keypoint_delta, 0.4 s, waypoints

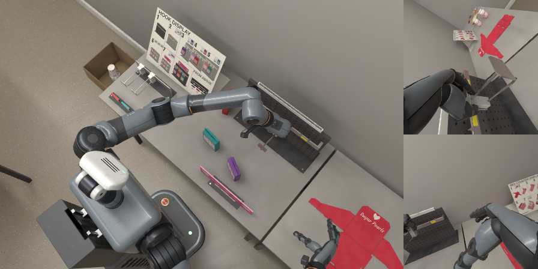R 318 1225 96, -22 63 75, 96 2 27, 96, tips 17 -13 122, 29 106 123, 6 107 125, -18 107 121. L 247 1303 484, 21 92 35, -87 1 49, 8, tips 16 -28 123, 25 -60 125, 6 -45 63, -14 -42 57. Base. Camera 1584, -5 94 34, 100 5 0

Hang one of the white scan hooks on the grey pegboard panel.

R499500500t500500500 L544498461533490506518487514t503487497i499513495m500500500r500500500
